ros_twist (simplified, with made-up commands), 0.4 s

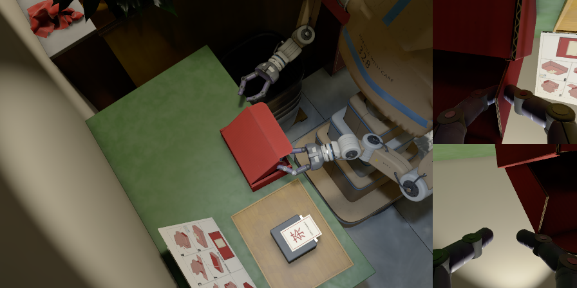R 420 -262 1005, 97 26 0, -26 96 15, 24, tips 0 -21 146, 0 20 147. L 455 14 972, 93 -35 -15, 32 93 -14, 0, tips 0 6 145, 0 -8 147. Base. Camera 697 425 2549, -6 -35 -93, -85 51 -14

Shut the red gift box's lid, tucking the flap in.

right_twist: {linear: {x: 0.136, y: 0.042, z: 0.066}, angular: {x: 0.11, y: 0.98, z: 0.27}}
right_gripper: {position: 0.024}
right_thumb: {thumb_x: 0.000, thumb_y: 0.000, thumb_z: 0.000}
right_index: {index_x: 0.000, index_y: 0.000, index_z: 0.000}
left_twist: {linear: {x: 0.001, y: -0.002, z: 0.000}, angular: {x: 0.00, y: 0.00, z: 0.00}}
left_gripper: {position: 0.000}
left_thumb: {thumb_x: 0.000, thumb_y: 0.000, thumb_z: 0.000}
left_index: {index_x: 0.000, index_y: 0.000, index_z: 0.000}
cmd_vel: {linear: {x: 0.000, y: 0.000}, angular: {z: 0.000}}
